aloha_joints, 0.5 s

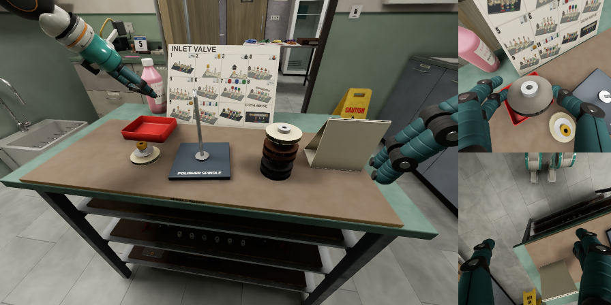R joints 97 56 -83 122 91 -79 -3, 370 -107 196, 0 0 -100, 0 100 0, 126, tips 0 -75 146, 12 74 147, -12 74 147. L joints 19 94 -26 107 70 -33 109, 497 468 160, 62 -7 -78, -22 -97 -9, 71, tips 0 35 146, 12 -59 147, -12 -48 147. Torso joints 468. Base. Camera 184 41 306, 70 38 -60, 47 -88 0
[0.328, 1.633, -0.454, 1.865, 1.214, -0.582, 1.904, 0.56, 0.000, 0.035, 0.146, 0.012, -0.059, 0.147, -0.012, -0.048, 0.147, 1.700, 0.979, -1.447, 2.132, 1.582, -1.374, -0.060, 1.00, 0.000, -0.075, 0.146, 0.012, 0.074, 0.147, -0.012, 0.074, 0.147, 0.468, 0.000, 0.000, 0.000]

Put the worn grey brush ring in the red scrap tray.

[0.433, 1.449, -0.546, 1.699, 1.181, -0.711, 1.801, 0.45, 0.000, 0.023, 0.144, 0.012, -0.059, 0.147, -0.012, -0.032, 0.147, 1.699, 0.980, -1.447, 2.131, 1.582, -1.374, -0.061, 1.00, 0.000, -0.075, 0.146, 0.012, 0.074, 0.147, -0.012, 0.074, 0.147, 0.468, 0.000, 0.000, 0.000]
